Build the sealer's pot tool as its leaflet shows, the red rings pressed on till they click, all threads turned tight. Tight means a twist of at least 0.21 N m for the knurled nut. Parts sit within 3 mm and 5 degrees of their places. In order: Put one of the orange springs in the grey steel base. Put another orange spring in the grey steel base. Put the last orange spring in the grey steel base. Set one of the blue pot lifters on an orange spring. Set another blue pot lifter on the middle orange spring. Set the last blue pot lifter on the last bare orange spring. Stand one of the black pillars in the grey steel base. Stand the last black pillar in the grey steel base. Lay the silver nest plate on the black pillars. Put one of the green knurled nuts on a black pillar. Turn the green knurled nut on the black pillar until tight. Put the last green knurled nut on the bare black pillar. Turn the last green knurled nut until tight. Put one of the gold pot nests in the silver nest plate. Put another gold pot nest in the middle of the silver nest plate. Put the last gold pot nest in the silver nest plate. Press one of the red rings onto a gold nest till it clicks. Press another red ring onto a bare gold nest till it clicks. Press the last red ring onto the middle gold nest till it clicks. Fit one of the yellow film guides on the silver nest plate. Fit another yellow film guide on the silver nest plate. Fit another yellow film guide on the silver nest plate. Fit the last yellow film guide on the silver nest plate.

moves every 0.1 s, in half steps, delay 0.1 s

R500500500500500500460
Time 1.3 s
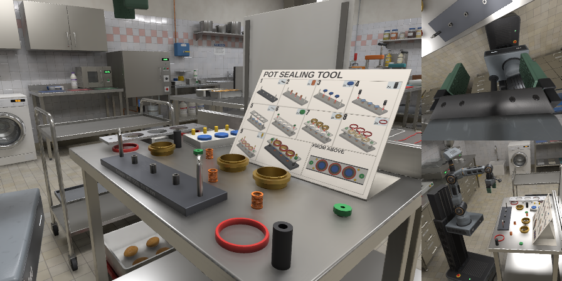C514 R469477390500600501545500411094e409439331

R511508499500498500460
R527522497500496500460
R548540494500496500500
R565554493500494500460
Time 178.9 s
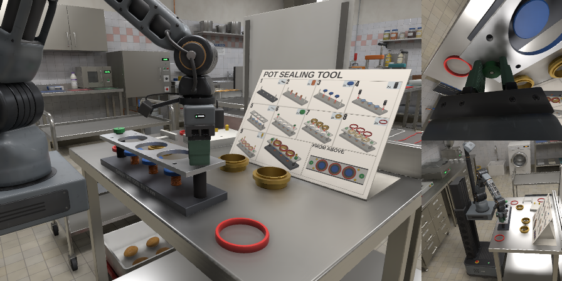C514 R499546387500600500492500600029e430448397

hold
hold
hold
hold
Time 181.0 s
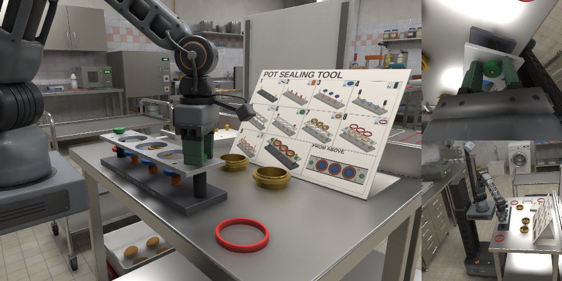C514 R499546387500600500476500403039e430448397

R500500500500376500500
R500500500500376500500
R500500500502376501500
R498500499502378501500
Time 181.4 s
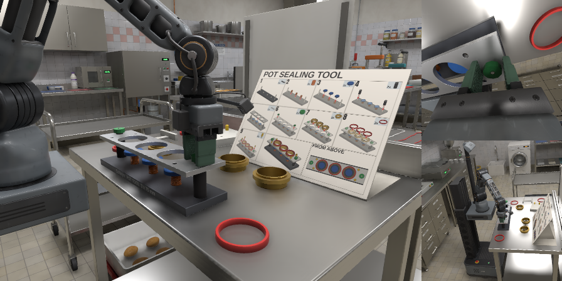C514 R499546387500600500569500428039e430448397

R500500500500378500500
R500500500501376498500
R500500500501376498500
R500500500500376500500
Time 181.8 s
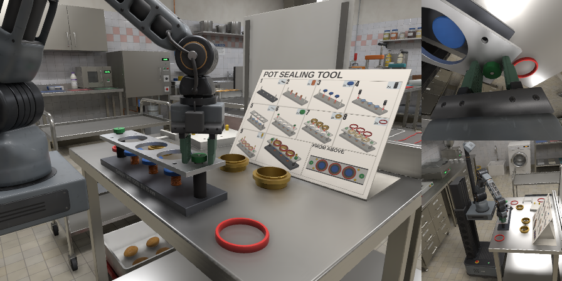C514 R499546387500600500600500510039e430448397

R500500500500378500487
R500500500502378501500
R500500500502384501500
R500500500500426500500
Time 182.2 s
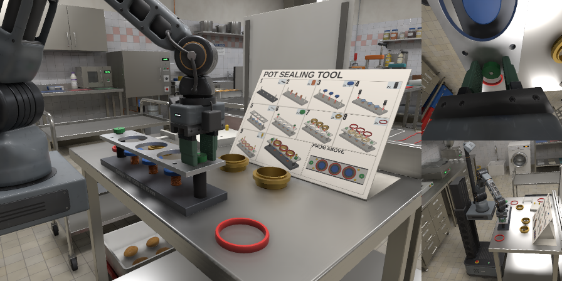C514 R499546387500600500564500577034e430448397

R502500501500472500500
hold
R502500501500500500495
hold
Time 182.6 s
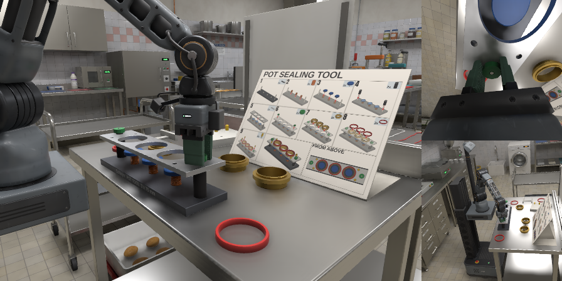C514 R498546387499600500535501594030e430448397

hold
R502500501498548499500
R502500501498594499500
R502500501498614499500
R502500501500616500500
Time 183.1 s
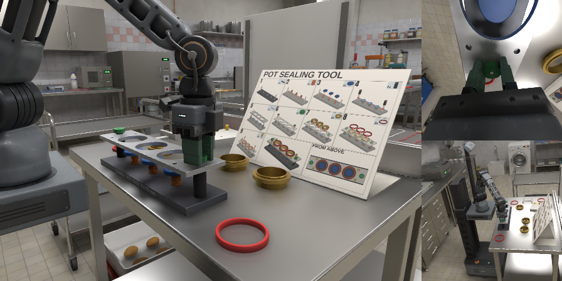C514 R499546387500600500570500571029e430448397

R502500501500618500500
R500500500500616500500
R499500502498616499500
R499500502497616500500
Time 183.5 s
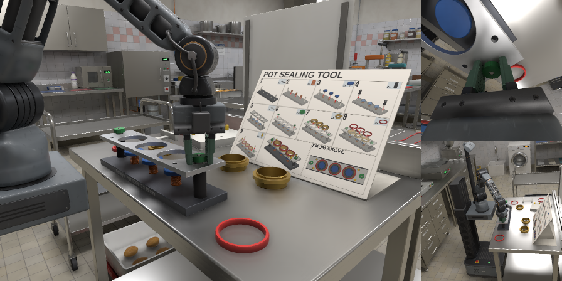C514 R499546387500600500600500506029e430448397

R499500502499614502500
R499500502500614500500
R499500502500616500500
R499500502500616500500
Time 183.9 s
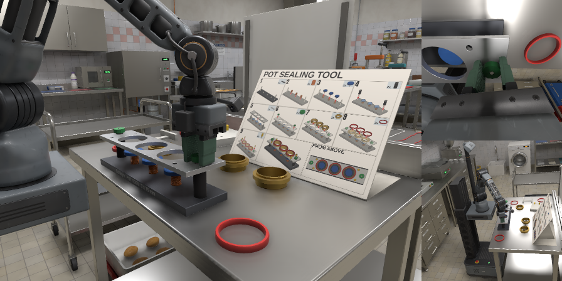C514 R499546387500600500563500423029e430448397

R499500502500614500500
R499500502500614500500
R499500502500614500500
R499500502499614502500
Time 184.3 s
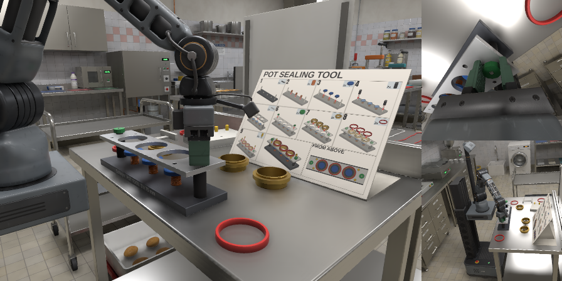C514 R499546387500600500485500401029e430448397

R499500502499614502500
R499500502499616502500
R500500503498616499500
R500500503497614500500
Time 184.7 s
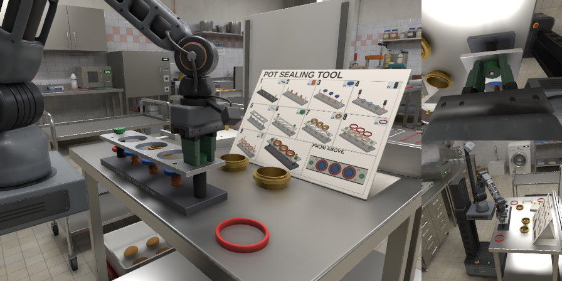C514 R499546387500600501416500445029e430448397

R500500503499614502500
R500500503500614500500
R500500503500614500500
R500500503500616500500
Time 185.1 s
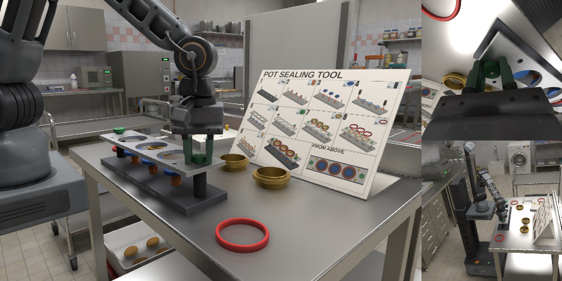C514 R499546387500600500401500514029e430448397

R500500503500616500500
R500500503499614502500
R500500503499614502500
R500500503500608500510
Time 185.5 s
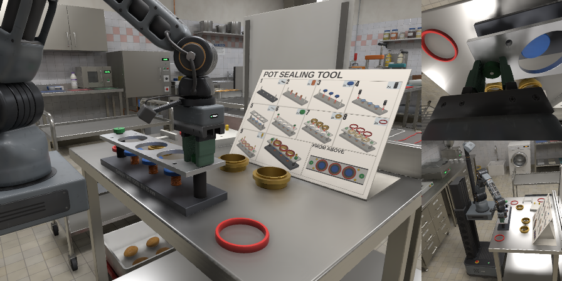C514 R499546387500600500453500588029e430448397

R500500503500568500500
R500500503500526500500
hold
hold
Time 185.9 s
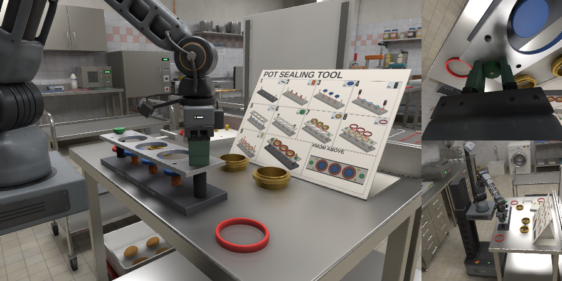C514 R499546387500600500492500600038e430448397

hold
hold
hold
R500500500500454500500
R500500500500408500500
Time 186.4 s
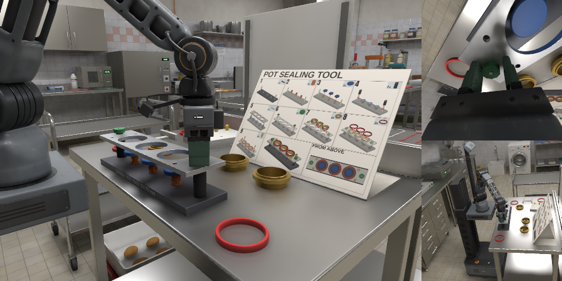C514 R499546387500600500481500598039e430448397

R500500500500386500500
R500500500500386500500
R500500500500386500500
R500500500502384501500
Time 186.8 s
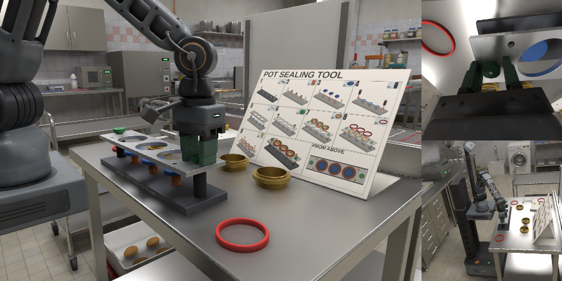C514 R499546387500600500415501552039e430448397

R500500500502384501500
R501500498503386500487
R500500500501386498500
R500500500500392500500
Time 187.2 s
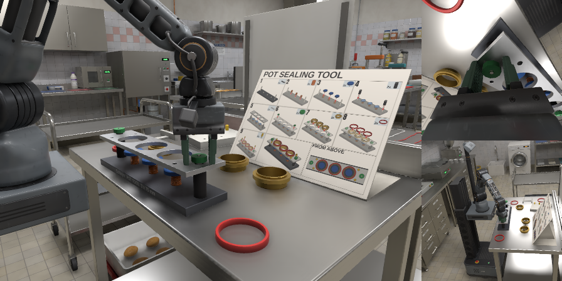C514 R499546387500600500404501471039e430448397

R500500500500432500500
R500500500500474500500
hold
R502500501500500500493
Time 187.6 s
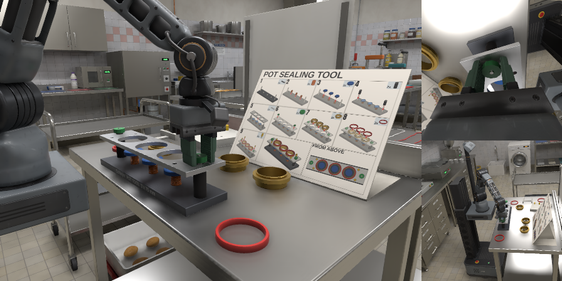C514 R499546387500600500417500444031e430448397

R500500500500500500504
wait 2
R500500500500538500500
R502500501500578500500
R500500500500596500500
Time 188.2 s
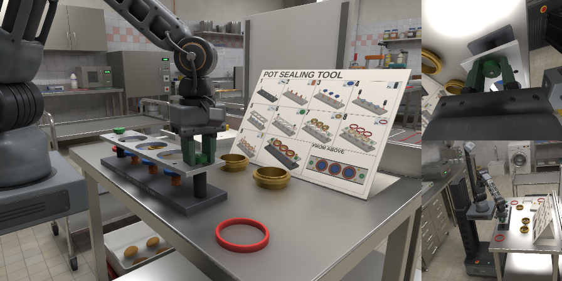C514 R499546387500600500406500467032e430448397

R500500500500592500500
R500500500499570502500
R500500500499548502500
R500500500500492500500
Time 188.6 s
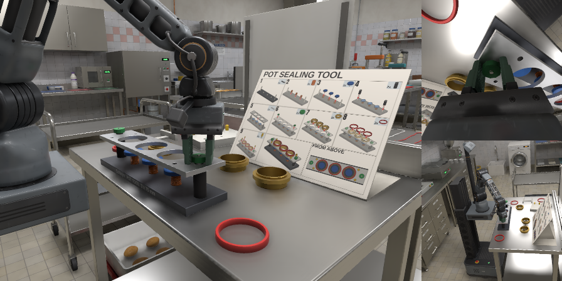C514 R499546387500600500402500517031e430448397

hold
hold
hold
hold
R500500500500526500500
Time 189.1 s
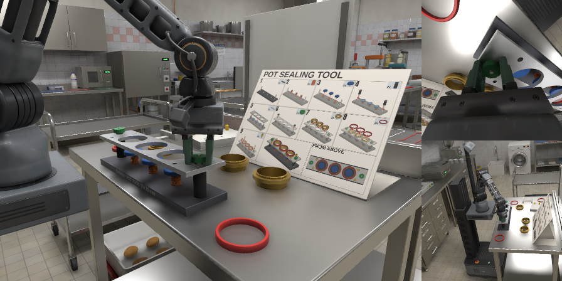C514 R499546387500600500400500507029e430448397

R500500500500546500500
R500500500500538500500
R500500500500518500500
hold
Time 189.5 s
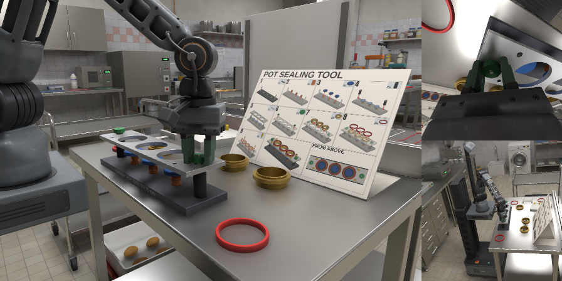C514 R499546387500600500404500528031e430448397

hold
R498500499500502500510
R498500499500502500507
hold
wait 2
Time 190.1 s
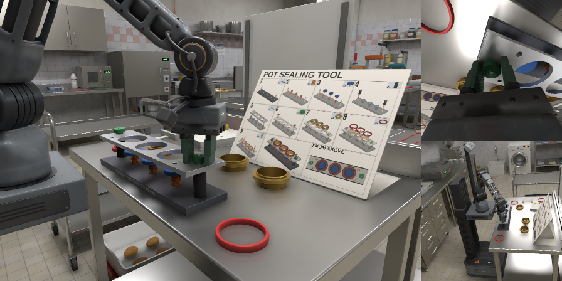C514 R499546387500600500404500529038e430448397

hold
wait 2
R502494501
R502488501
R500478500
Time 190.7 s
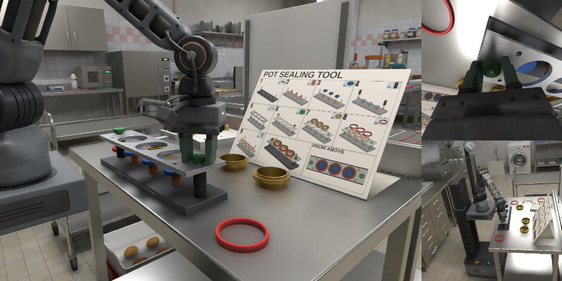C514 R499545387500600500405500530038e430448397

R500472500500498500540
R503466503500496500540
R510466506500490500540
R522482514500480500540
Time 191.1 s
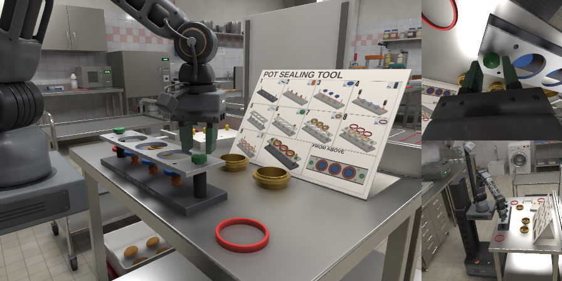C514 R499539388500600500404500528038e427447397

R533500520500470500540
R546508529500458500540
R556504536500448500540
R561502540500442500532
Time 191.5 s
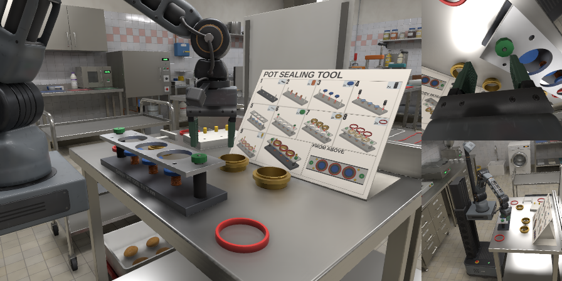C514 R509539394500600500400500497071e434450399

R562504538500440500500
R562514538500440500500
R562524538503442500500
R564536539503442500500
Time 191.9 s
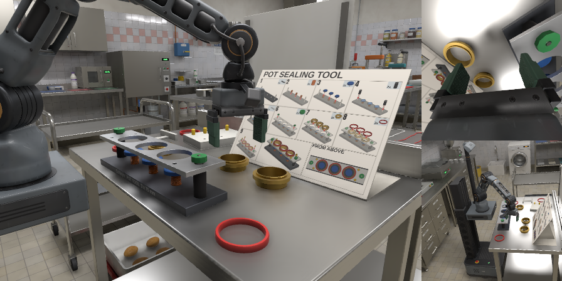C514 R522541402500600500411500455094e445457402

R561546540501442498500
R559554538498442499500
R556554536498446499500
R547548528501458498500
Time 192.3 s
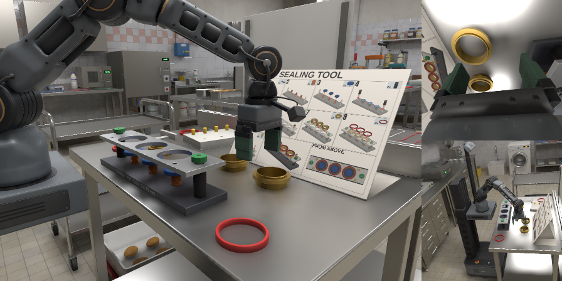C514 R533550409499600500433499426094e454466404

R533536520501470498500
R518522510501484498500
R509510505500492500500
hold
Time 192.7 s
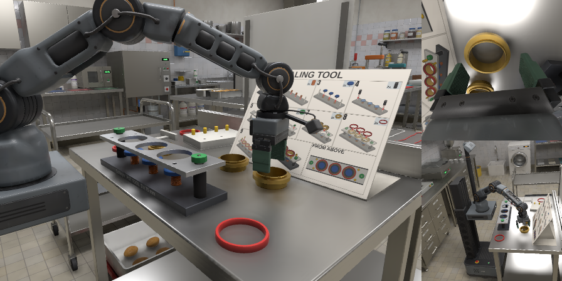C514 R539557413500600500449500414094e460476407

hold
hold
R505508504
R508516509
R506524508
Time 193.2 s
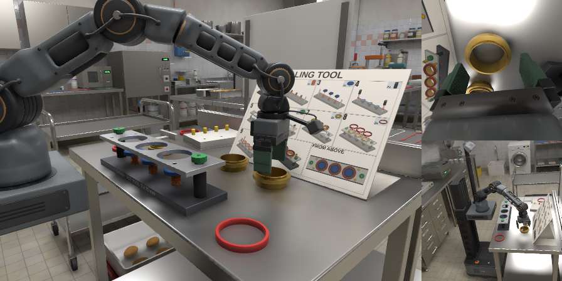C514 R539558414500600500449500414094e461477407

R503528503
R500528500
R500522500
R500512500
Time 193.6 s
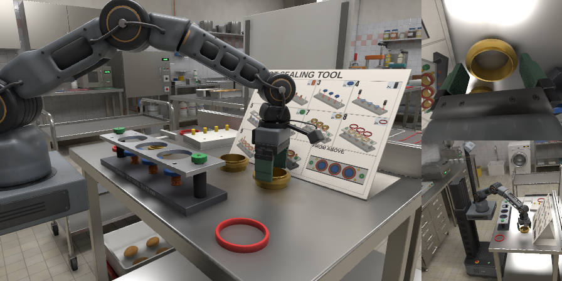C514 R540563415499600500449500414094e463480407

hold
hold
R500500500500500500487
hold
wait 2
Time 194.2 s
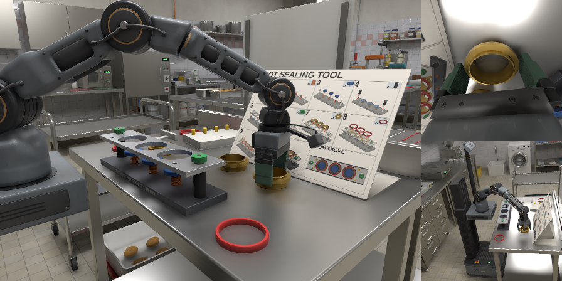C514 R540565415500600500449500414094e463481408

hold
hold
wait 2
R500490500
R497478500
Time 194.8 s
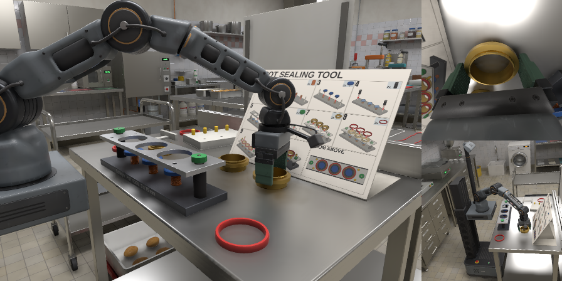C514 R540565415499600500449500414089e463481408

R489460498
R476448495
R453440491
R432438486
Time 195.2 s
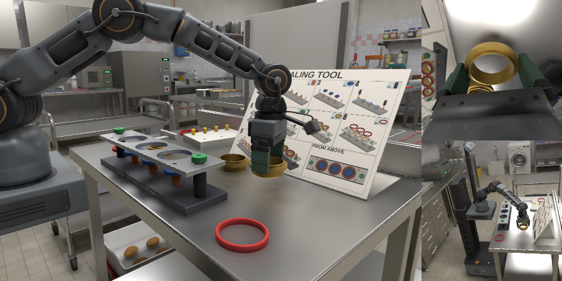C514 R537556414500600500449500414089e460475407

R421436484500500500500
R417438483
R411448484
R407460483
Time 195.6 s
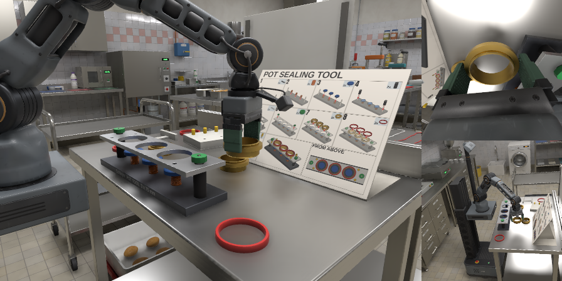C514 R520543410501600500449501414089e446459405

R402476481
R398488480
R401496480
R407500483
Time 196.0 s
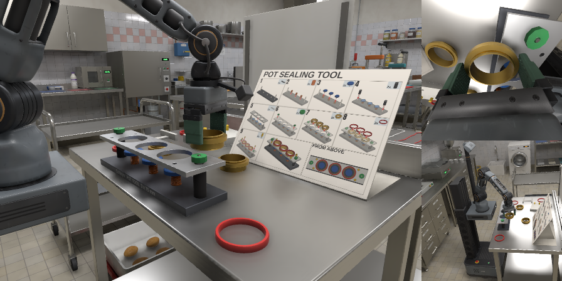C514 R497539406501600500449501414089e424445403

R425502485
R448502489
R471500494
R487500497
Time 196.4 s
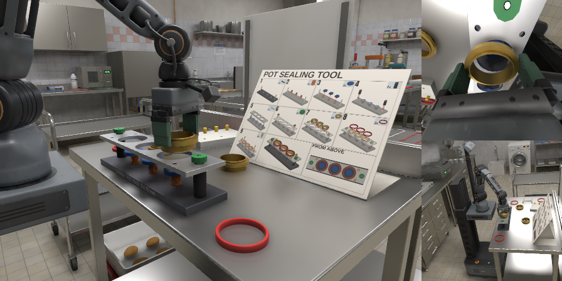C514 R485539403500600500449500414089e416442402

hold
hold
R500500500
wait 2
R498502499
R498504499
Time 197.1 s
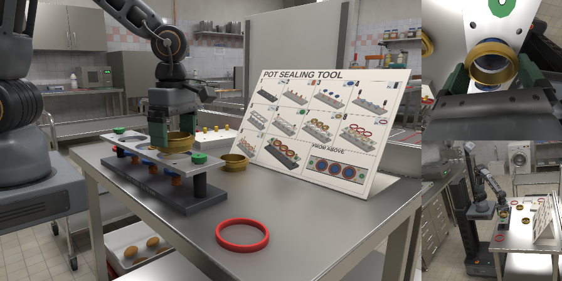C514 R484539403500600500449500414089e415442402

R498508499
R500510500
R500512500
R500510500
